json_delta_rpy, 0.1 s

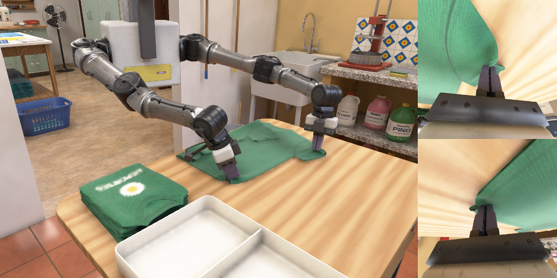R 723 49 21, 16 35 -92, -92 38 -1, 3. L 707 397 31, 11 -14 -98, 85 53 2, 2. Base. Camera 1373 -365 482, -81 42 -42, 45 89 1

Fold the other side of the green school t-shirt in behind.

{"right": {"position": {"x": -0.4, "y": 0.1, "z": 1.9}, "rotation": {"roll": 0.2, "pitch": -0.3, "yaw": 1.8}, "grip": 0.00}, "left": {"position": {"x": -2.1, "y": -0.5, "z": 6.6}, "rotation": {"roll": 0.5, "pitch": -0.2, "yaw": -0.7}, "grip": 0.00}}
